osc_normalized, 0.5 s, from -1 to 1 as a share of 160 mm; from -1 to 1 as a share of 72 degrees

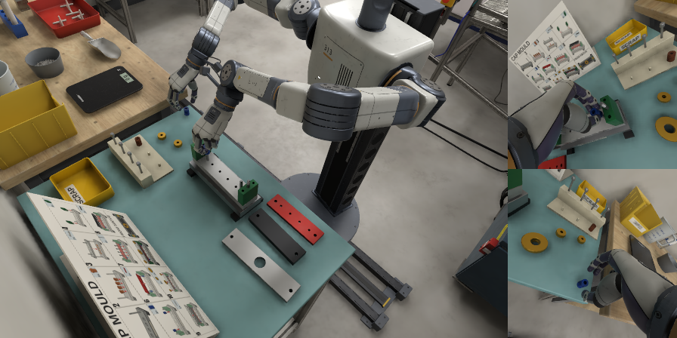R 469 -334 903, 0 -1 -100, 100 4 0, 40, tips 15 19 124, 24 74 126, 6 75 125, -10 40 66, -21 39 59. L 524 -63 975, 3 -3 -100, -95 -30 -2, 9, tips 15 -34 124, 24 -56 125, 6 -59 125, -10 -43 56, -22 -42 51. Base. Camera 784 535 1709, -36 -49 -79, -84 54 5

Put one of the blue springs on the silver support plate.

[0.000, 0.000, 0.000, 0.000, 0.000, 0.000, 0.16, 0.000, 0.000, 0.000, 0.000, 0.000, 0.000, 0.000, 0.000, 0.000, 0.000, 0.000, 0.000, 0.000, 0.000, 0.000, -0.002, 0.000, -0.176, 0.000, 0.000, 0.000, 1.00, 0.000, 0.000, 0.000, 0.000, 0.000, 0.000, 0.000, 0.000, 0.000, 0.000, 0.000, 0.000, 0.000, 0.000, 0.000, 0.000, 0.000, 0.000]
